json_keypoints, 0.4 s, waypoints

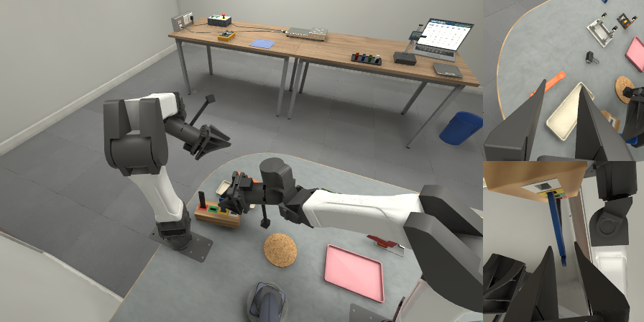R 179 204 109, -17 94 -30, -98 -18 0, 26. L 356 271 179, 26 -77 -58, -82 -49 28, 40. Camera -88 31 643, 61 26 -75, 39 -92 0
{"right": {"points": [200.1, 90.8, 144.9, 201.7, 207.7, 109.4, 156.8, 199.4, 109.4]}, "left": {"points": [324.6, 363.5, 248.1, 331.4, 256.2, 187.0, 380.7, 285.6, 170.1]}}

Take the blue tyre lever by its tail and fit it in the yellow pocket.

{"right": {"points": [204.0, 66.5, 176.2, 213.6, 184.9, 141.2, 153.6, 174.0, 141.2]}, "left": {"points": [324.5, 363.6, 247.9, 331.2, 256.3, 186.9, 380.5, 285.6, 170.0]}}
